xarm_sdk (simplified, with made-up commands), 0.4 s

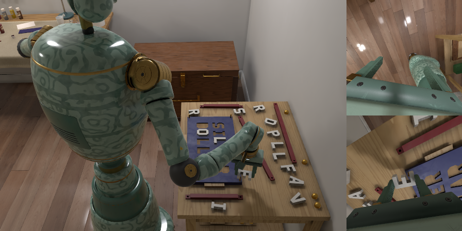R 180 -544 67, 0 0 -100, -31 95 0, 53. L 349 383 74, 0 0 -100, 0 -100 0, 110. Base. Camera -609 -770 1055, 62 43 -65, 54 -84 -5
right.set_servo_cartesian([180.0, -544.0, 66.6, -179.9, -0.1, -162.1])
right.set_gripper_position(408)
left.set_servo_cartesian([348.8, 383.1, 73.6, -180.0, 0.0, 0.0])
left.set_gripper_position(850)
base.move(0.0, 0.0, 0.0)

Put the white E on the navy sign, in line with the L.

right.set_servo_cartesian([219.3, -455.2, 68.0, -180.3, 0.3, -153.4])
right.set_gripper_position(331)
left.set_servo_cartesian([348.9, 383.3, 73.2, -180.0, 0.0, 0.0])
base.move(-0.1, -0.1, 0.0)
